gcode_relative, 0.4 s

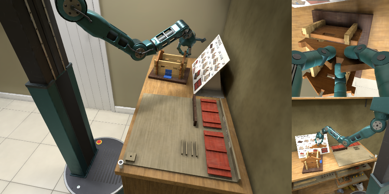R 557 416 218, 4 33 -94, -61 -74 -29, 16, tips 0 -17 152, 14 8 152, -14 8 150. Base. Camera 481 -676 704, -13 77 -62, 99 17 0

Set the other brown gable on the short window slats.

G91 G1 X-2.9 Y60.2 Z-23.1 A-0.2 B-0.1 C-0.5 S1.3
